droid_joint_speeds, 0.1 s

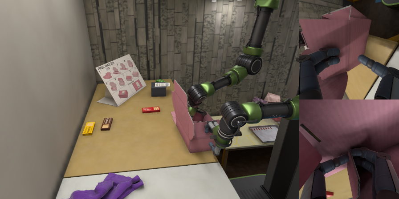R joints -18 4 76 -31 -92 -43, 503 -158 2, 27 6 -96, 36 92 16, 0, tips 0 -7 126, 12 8 128, -12 6 128. L joints -3 -4 93 12 -84 -88, 464 66 87, 5 -79 -61, 5 62 -79, 39, tips 0 29 129, 12 -28 131, -12 -28 131. Torso joints 755. Base. Camera 809 766 643, -11 -90 -43, -99 14 -4

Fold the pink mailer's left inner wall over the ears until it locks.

[0.00, 0.00, 0.00, 0.00, 0.00, 0.00, 1.00, 0.000, 0.000, 0.000, 0.000, 0.000, 0.000, 0.000, 0.000, 0.000, -0.53, 0.08, -0.02, -0.60, -0.12, 0.57, 0.68, 0.000, 0.000, 0.000, 0.000, 0.000, 0.000, 0.000, 0.000, 0.000, 0.000, 0.000, 0.000, 0.00]
